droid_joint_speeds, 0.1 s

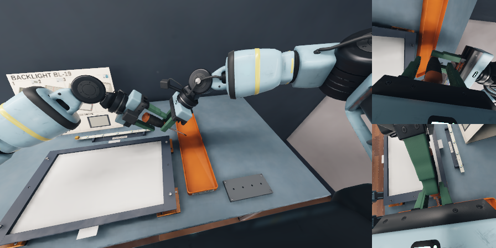R joints 134 26 -116 95 -44 39 135, 519 8 162, 1 64 -77, 100 0 1, 26. L joints 101 36 -70 97 106 -64 56, 519 30 182, 0 -72 -69, 1 -69 72, 64. Torso joints 430. Base. Head -10 45. Camera 182 -15 492, 70 -13 -70, -18 -98 0

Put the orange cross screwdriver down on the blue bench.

[0.00, 0.00, 0.00, 0.00, 0.00, 0.00, 0.00, 1.00, 0.12, 0.23, 0.20, 0.02, 0.25, -0.28, -0.10, 0.42, 0.000, 0.000, 0.000, 0.00, 0.00, 0.00]
